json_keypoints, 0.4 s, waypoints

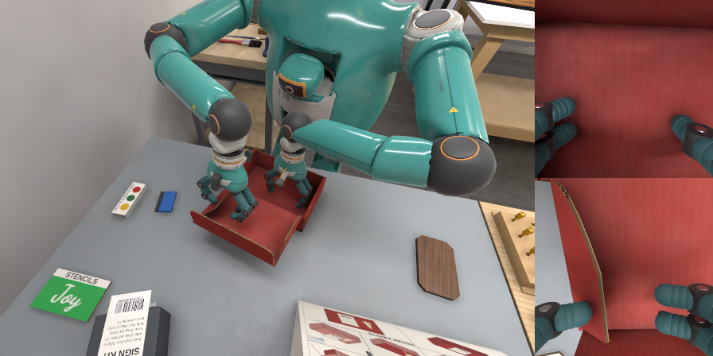R 499 30 118, 19 -3 -98, -12 99 -5, 45, tips 0 -32 129, 12 30 131, -12 31 130. L 316 89 20, 10 3 -99, 13 -99 -2, 79, tips 0 48 145, 12 -47 147, -12 -48 146. Base. Camera 693 279 607, -52 -36 -78, -59 81 2
{"right": {"points": [476.0, 33.7, 236.2, 502.5, -2.3, 120.1, 494.8, 62.6, 116.7], "thumb": [0.0, -32.2, 129.4], "index": [11.5, 30.1, 130.5], "middle": [-11.5, 30.5, 130.3]}, "left": {"points": [304.5, 85.6, 138.9, 322.6, 40.5, 18.6, 309.6, 138.5, 20.5], "thumb": [0.0, 48.3, 145.2], "index": [11.5, -47.3, 146.8], "middle": [-11.5, -47.9, 146.3]}, "base": [0.0, 0.0, 0.000]}

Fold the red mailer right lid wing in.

{"right": {"points": [483.0, 33.5, 192.7, 507.5, 19.4, 71.8, 497.7, 81.7, 79.3], "thumb": [0.0, -30.2, 129.0], "index": [11.5, 30.5, 130.0], "middle": [-11.5, 29.9, 130.9]}, "left": {"points": [304.2, 86.0, 126.0, 322.9, 38.8, 5.7, 309.2, 141.1, 7.7], "thumb": [0.0, 54.2, 145.9], "index": [11.5, -47.2, 146.9], "middle": [-11.5, -44.2, 147.6]}, "base": [0.1, 0.1, 0.000]}
